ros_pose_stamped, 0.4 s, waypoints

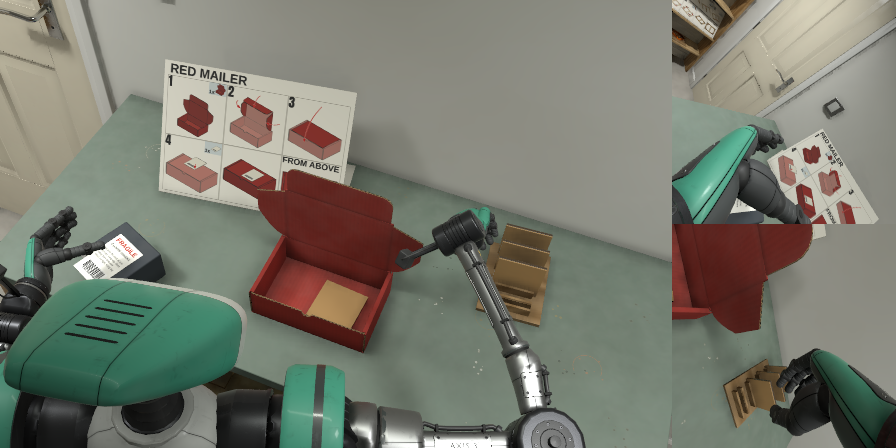R 458 -479 212, -1 -51 -86, 98 14 -9, 24, tips 15 27 125, 21 66 126, 4 66 125, -13 67 121, -28 69 109. L 467 240 222, 69 -72 -1, -72 -68 14, 96, tips 15 12 123, 21 -106 124, 4 -106 125, -13 -107 122, -28 -104 102. Base. Camera -342 -224 1280, 63 0 -78, 4 -100 3
right_pose: {position: {x: 0.4579, y: -0.4790, z: 0.2116}, orientation: {x: 0.621, y: 0.738, z: -0.205, w: 0.167}}
right_gripper: {position: 0.0245}
right_thumb: {thumb_x: 0.0148, thumb_y: 0.0268, thumb_z: 0.1245}
right_index: {index_x: 0.0215, index_y: 0.0662, index_z: 0.1256}
right_middle: {middle_x: 0.0038, middle_y: 0.0664, middle_z: 0.1255}
right_ring: {ring_x: -0.0129, ring_y: 0.0671, ring_z: 0.1212}
right_little: {little_x: -0.0276, little_y: 0.0688, little_z: 0.1092}
left_pose: {position: {x: 0.4674, y: 0.2402, z: 0.2218}, orientation: {x: 0.670, y: -0.233, z: 0.627, w: 0.322}}
left_gripper: {position: 0.0960}
left_thumb: {thumb_x: 0.0151, thumb_y: 0.0120, thumb_z: 0.1231}
left_index: {index_x: 0.0211, index_y: -0.1056, index_z: 0.1242}
left_middle: {middle_x: 0.0040, middle_y: -0.1062, middle_z: 0.1253}
left_ring: {ring_x: -0.0126, ring_y: -0.1069, ring_z: 0.1215}
left_little: {little_x: -0.0281, little_y: -0.1044, little_z: 0.1022}
base: {forward: 0.0000, left: 0.0000, turn_left: 0.000}

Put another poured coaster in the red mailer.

right_pose: {position: {x: 0.4568, y: -0.5555, z: 0.2003}, orientation: {x: 0.708, y: 0.662, z: -0.187, w: 0.161}}
right_gripper: {position: 0.0240}
right_thumb: {thumb_x: 0.0149, thumb_y: 0.0272, thumb_z: 0.1247}
right_index: {index_x: 0.0213, index_y: 0.0656, index_z: 0.1254}
right_middle: {middle_x: 0.0029, middle_y: 0.0662, middle_z: 0.1251}
right_little: {little_x: -0.0277, little_y: 0.0689, little_z: 0.1092}
left_pose: {position: {x: 0.4673, y: 0.2401, z: 0.2220}, orientation: {x: 0.670, y: -0.233, z: 0.627, w: 0.322}}
base: {forward: 0.0001, left: 0.0001, turn_left: 0.000}
